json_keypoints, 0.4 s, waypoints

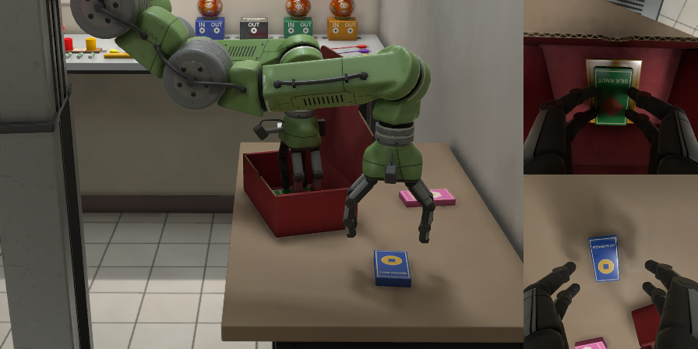R 477 -291 78, -1 1 -100, -96 26 1, 99, tips 18 -58 147, 18 57 147, -18 57 147, -18 -57 147. L 373 -19 43, 1 0 -100, -16 99 0, 41, tips 18 30 146, 18 -27 145, -18 -27 145, -18 30 146. Base. Camera 150 -1457 625, 10 93 -36, 99 -10 0
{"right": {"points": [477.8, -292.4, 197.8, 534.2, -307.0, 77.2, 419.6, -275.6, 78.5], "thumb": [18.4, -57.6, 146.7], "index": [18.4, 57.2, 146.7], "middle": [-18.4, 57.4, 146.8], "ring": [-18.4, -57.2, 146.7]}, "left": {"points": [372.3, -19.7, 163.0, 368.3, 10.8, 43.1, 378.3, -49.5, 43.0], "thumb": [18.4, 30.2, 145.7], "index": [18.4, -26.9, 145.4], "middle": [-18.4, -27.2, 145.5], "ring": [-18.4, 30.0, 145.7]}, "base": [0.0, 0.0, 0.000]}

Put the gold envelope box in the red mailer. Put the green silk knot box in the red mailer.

{"right": {"points": [482.1, -300.6, 192.7, 541.1, -312.7, 72.9, 423.9, -288.2, 72.5], "thumb": [18.4, -58.5, 146.6], "index": [18.4, 57.6, 146.7], "middle": [-18.4, 57.9, 146.6], "ring": [-18.4, -57.1, 146.6]}, "left": {"points": [369.7, -17.8, 155.0, 366.5, 3.6, 35.0, 373.6, -39.0, 35.0], "thumb": [18.4, 25.3, 144.9], "index": [18.4, -19.0, 143.2], "middle": [-18.4, -19.4, 143.4], "ring": [-18.4, 21.0, 144.1]}, "base": [0.2, 0.0, 0.000]}
